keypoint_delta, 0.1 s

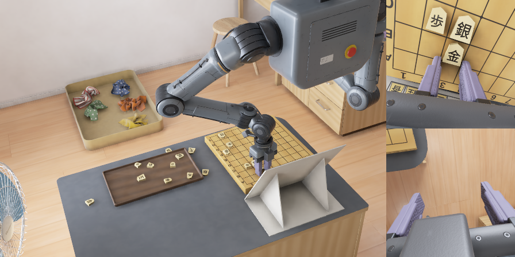R 342 1112 1888, -30 95 13, -41 -25 88, 94. L 184 1263 1427, 0 100 0, 86 0 51, 31. Base. Camera 1305, -4 59 81, 100 7 0

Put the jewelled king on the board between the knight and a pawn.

R500500500 L499488500509501505493501496 B500500500
